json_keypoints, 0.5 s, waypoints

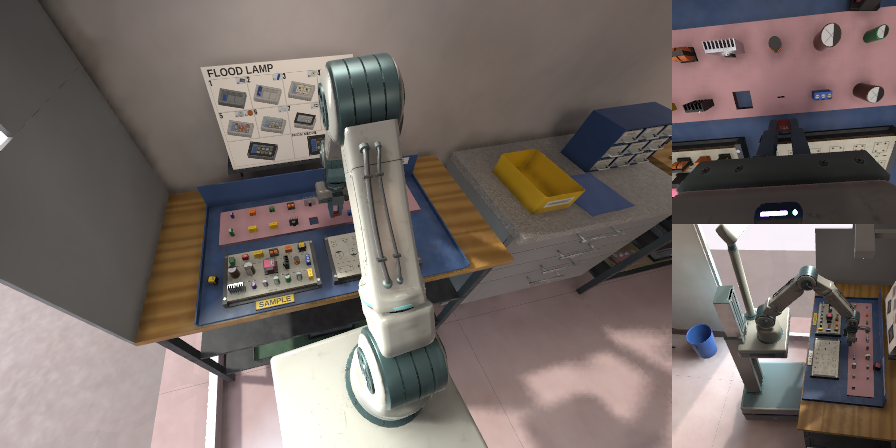R 546 -49 880, 0 0 -100, -9 -100 0, 17. Base. Head -18 51. Camera -4 127 1530, 60 -19 -78, -31 -95 0
{"arm": {"points": [546.7, -49.0, 1000.5, 547.7, -30.7, 880.5, 544.5, -67.4, 880.5]}, "base": [0.0, 0.0, 0.000], "head": [-0.312, 0.890]}

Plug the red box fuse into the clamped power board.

{"arm": {"points": [463.3, -52.7, 987.1, 463.1, -42.3, 867.2, 461.2, -62.5, 867.1]}, "head": [-0.310, 0.890]}
